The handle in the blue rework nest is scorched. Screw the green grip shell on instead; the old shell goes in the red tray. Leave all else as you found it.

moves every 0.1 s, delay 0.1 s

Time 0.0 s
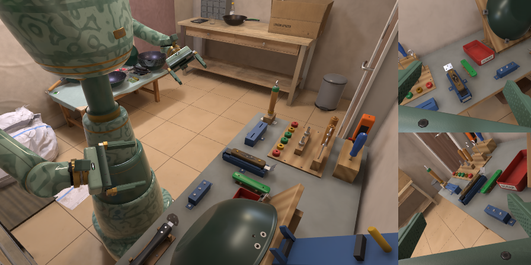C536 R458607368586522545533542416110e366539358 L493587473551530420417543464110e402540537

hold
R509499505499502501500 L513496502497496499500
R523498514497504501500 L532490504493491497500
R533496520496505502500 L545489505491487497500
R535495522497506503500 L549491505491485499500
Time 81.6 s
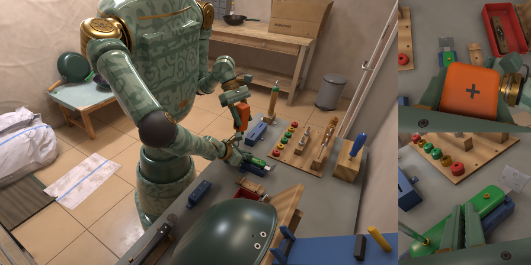C536 R553653430581547537541500409005e473578367 L541618432536576446417500445042e502619515

L501508499
hold
hold
hold
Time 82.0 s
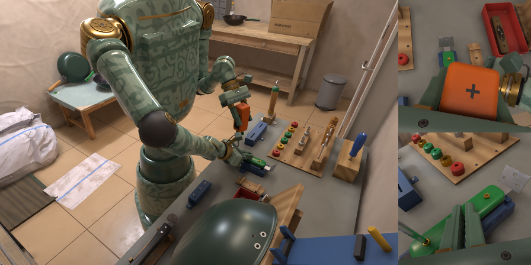C536 R553653430581547537541500409005e473578367 L541618432535576446417500445042e501619515

hold
hold
L501508499
hold
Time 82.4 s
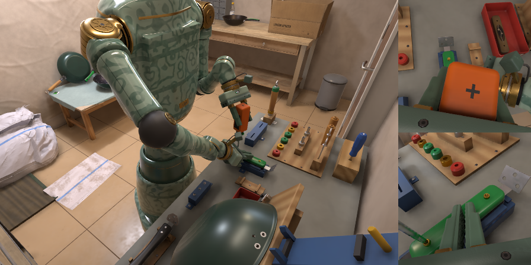C536 R553653430581547537541500409005e473578367 L541618431535576446417500445042e501619515

hold
hold
hold
hold
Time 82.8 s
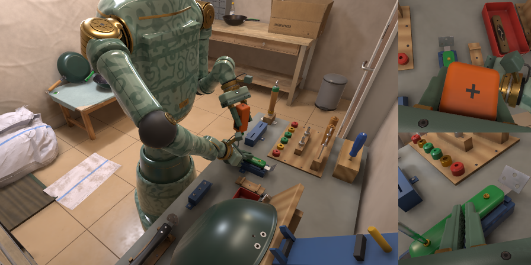C536 R553653430581547537542500409005e473578367 L541618431535577446417500444042e501619515

hold
hold
hold
hold
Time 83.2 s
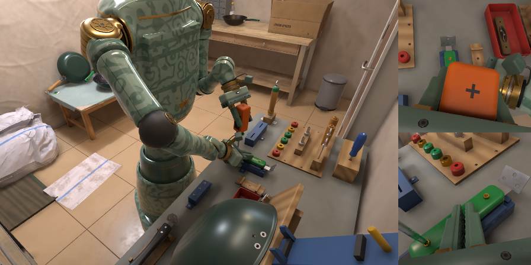C536 R553653430581547537542500409005e473578367 L541618432537577447419499442042e501619514

hold
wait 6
L500500499501500499500
L500494500500498499500
L501483499500499500500
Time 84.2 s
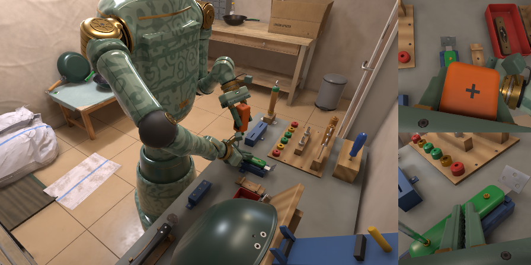C536 R553653430581547537541500409005e473578367 L541618431538577448419500441042e500619514

R499501500 L503472498499501500500
R498497499 L509469497500503500500e532495481
R497492498 L518468496500503500500e540492480
R491486496 L532472497500500500500e541490481
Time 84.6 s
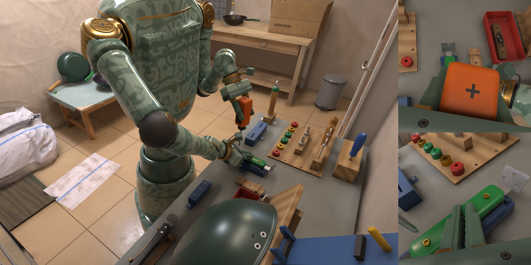C536 R552653430580547537541500409005e473578367 L543609431537577447418500442042e508618508

R484482494 L543478499500497500500e536489484
R483480493500501500500 L548482501500496500500e533488487
R486480492500504501507 L550482501500495500500e531487488
R490481491500509503500 L551482502500495500500e529485488
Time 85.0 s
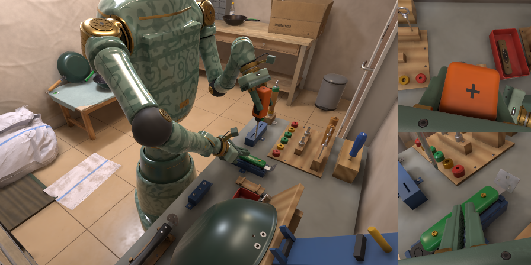C536 R547646427580547536541500409005e471572361 L560600430538577449420500440042e524613501

R493482490500513505513 L550483502500495500500e527484488
R494483489500516507500 L551483501500495499500e526484488
R495483489500516507505 L551482501499495499500e525482488
R495483489499516507500 L550482501499495499500
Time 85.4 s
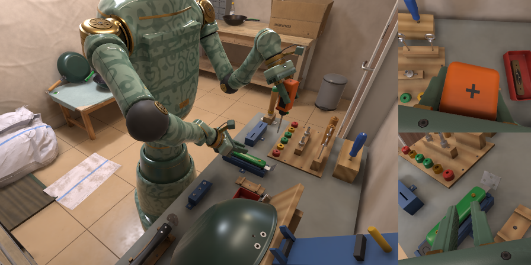C536 R544638422582553522524502403018e470565358 L582593430542577452424500435042e536606495

R495483489499516506506 L550483501500495499500
R495483489499517506500 L550483501500495500500
R496483489500517506506 L550483501500495500500
R495482490500516507500 L550485502500495499500
